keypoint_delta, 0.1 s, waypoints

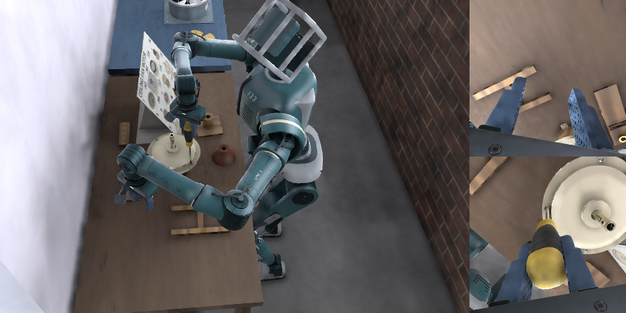R -128 1105 1040, -1 100 -1, -92 0 40, 29. L -245 1090 732, 0 100 1, -82 -1 57, 46. Base. Camera 1371, 2 76 64, 100 -3 0

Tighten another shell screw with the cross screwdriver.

R502505500473499511526499489 L500500501 B500500500
